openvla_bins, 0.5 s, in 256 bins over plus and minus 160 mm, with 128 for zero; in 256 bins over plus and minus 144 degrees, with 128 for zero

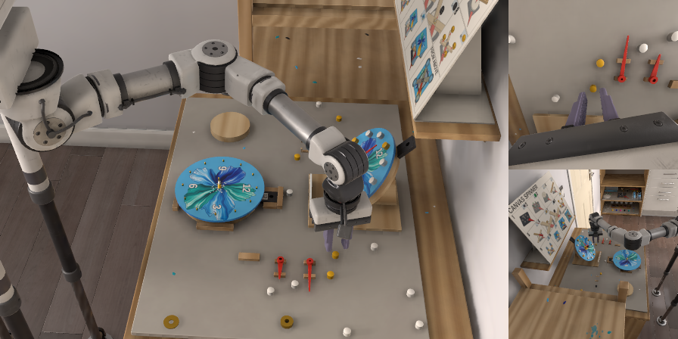R 168 149 1326, 2 72 70, -98 15 -12, 24. Base. Camera 1089, -1 -72 -70

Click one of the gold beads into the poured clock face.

128 142 141 128 128 128 56 128 128 128
